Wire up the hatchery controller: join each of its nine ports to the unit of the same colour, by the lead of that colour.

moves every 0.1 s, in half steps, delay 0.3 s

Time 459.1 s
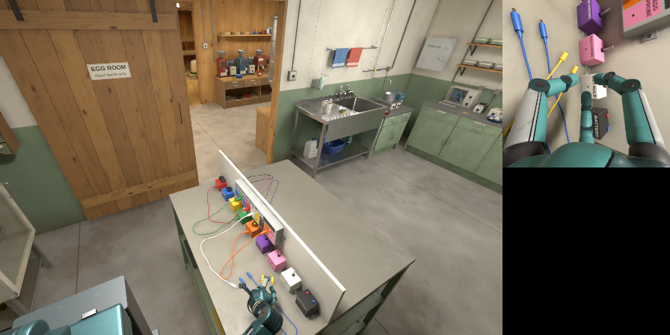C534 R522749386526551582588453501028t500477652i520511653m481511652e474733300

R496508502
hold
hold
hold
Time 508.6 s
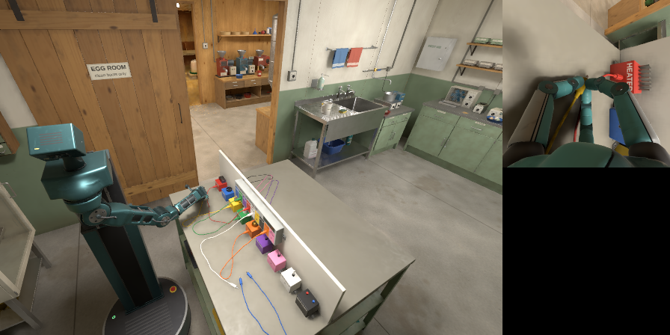C534 R426765559519557580591459508007t500487653i506503650m487508652e388725464

R500470500
R501458498
R504450495500502500500
R512450489500508500500
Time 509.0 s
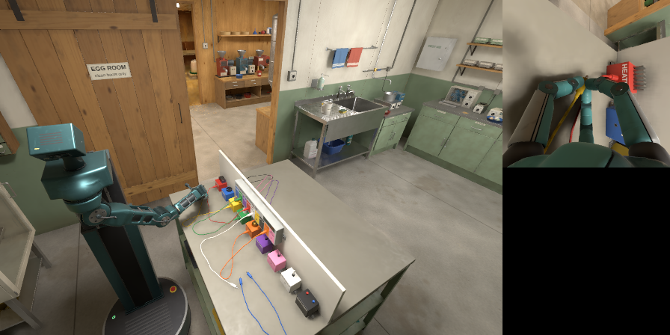C534 R426761559519557580591459508007t500487653i506503650m487508653e388725464

R523458480500516500500
R536472467500524500500
R546486458500532500500
R553492453502536501500
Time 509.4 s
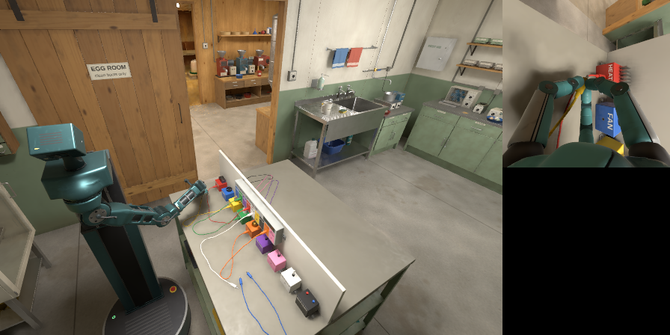C534 R428752558521557579591459505007t500487653i506503650m487508653e389724464

R556494450500538500500
R556494450500538500500
R554496452500538500500
R554496452500538500500
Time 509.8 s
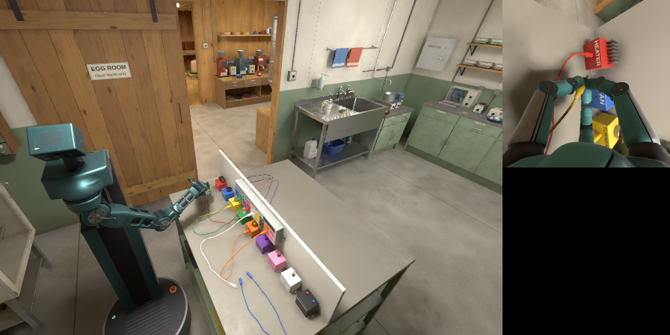C534 R439748548540557572590459483007t500487653i506503650m487508653e388729458

R556494453501538498500
R556494453501538498500
R552496455500536500500
R542496463500530500500
